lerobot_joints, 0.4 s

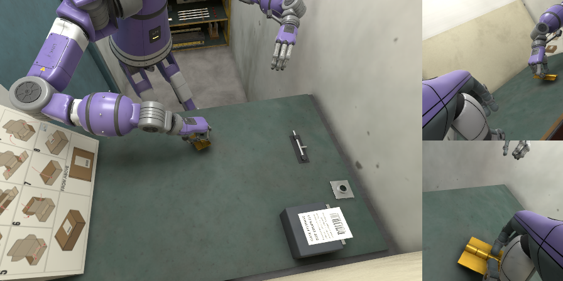R joints 90 59 -82 110 88 -39 -36, 480 -125 889, 20 6 -98, 23 97 10, 1, tips 18 34 106, 19 56 108, 6 45 63, -10 43 56. L joints 23 60 7 111 113 -53 -49, 457 244 995, 26 -47 -84, -51 68 -53, 30, tips 15 -25 124, 21 -69 125, 4 -70 126, -12 -70 121. Torso joints 437. Base. Camera 834 -348 1557, -42 32 -85, 64 77 -3
{"right_j1.pos": 89.6, "right_j2.pos": 58.8, "right_j3.pos": -81.8, "right_j4.pos": 109.7, "right_j5.pos": 87.9, "right_j6.pos": -39.2, "right_j7.pos": -36.4, "right_grip.pos": 1, "right_thumb_x.pos": 17.7, "right_thumb_y.pos": 34.3, "right_thumb_z.pos": 106.3, "right_index_x.pos": 18.6, "right_index_y.pos": 56.2, "right_index_z.pos": 108.4, "right_middle_x.pos": 6.4, "right_middle_y.pos": 44.8, "right_middle_z.pos": 62.8, "right_ring_x.pos": -10.4, "right_ring_y.pos": 42.8, "right_ring_z.pos": 55.7, "left_j1.pos": 22.8, "left_j2.pos": 60.2, "left_j3.pos": 6.9, "left_j4.pos": 111.4, "left_j5.pos": 113.2, "left_j6.pos": -53.0, "left_j7.pos": -49.1, "left_grip.pos": 31, "left_thumb_x.pos": 14.9, "left_thumb_y.pos": -24.6, "left_thumb_z.pos": 123.9, "left_index_x.pos": 21.5, "left_index_y.pos": -69.0, "left_index_z.pos": 125.2, "left_middle_x.pos": 3.7, "left_middle_y.pos": -69.5, "left_middle_z.pos": 125.5, "left_ring_x.pos": -12.1, "left_ring_y.pos": -69.6, "left_ring_z.pos": 121.5, "t1.pos": 436.7, "forward.pos": 0.0, "left.pos": 0.0, "turn_left.pos": 0.0}

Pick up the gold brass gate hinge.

{"right_j1.pos": 91.3, "right_j2.pos": 53.8, "right_j3.pos": -77.6, "right_j4.pos": 88.0, "right_j5.pos": 105.9, "right_j6.pos": -46.8, "right_j7.pos": -59.6, "right_grip.pos": 0, "right_thumb_x.pos": 19.0, "right_thumb_y.pos": 45.1, "right_thumb_z.pos": 100.5, "right_index_x.pos": 21.1, "right_index_y.pos": 46.2, "right_index_z.pos": 101.9, "right_middle_x.pos": 6.5, "right_middle_y.pos": 44.6, "right_middle_z.pos": 63.0, "right_ring_x.pos": -10.4, "right_ring_y.pos": 42.8, "right_ring_z.pos": 55.7, "left_j1.pos": 22.8, "left_j2.pos": 60.1, "left_j3.pos": 6.8, "left_j4.pos": 111.3, "left_j5.pos": 113.2, "left_j6.pos": -53.0, "left_j7.pos": -49.2, "left_grip.pos": 31, "left_thumb_x.pos": 14.7, "left_thumb_y.pos": -24.7, "left_thumb_z.pos": 123.9, "left_index_x.pos": 21.6, "left_index_y.pos": -68.8, "left_index_z.pos": 125.7, "left_middle_x.pos": 3.7, "left_middle_y.pos": -69.5, "left_middle_z.pos": 125.6, "left_ring_x.pos": -12.1, "left_ring_y.pos": -69.6, "left_ring_z.pos": 121.5, "t1.pos": 437.2, "forward.pos": -0.1, "left.pos": 0.2, "turn_left.pos": 0.0}
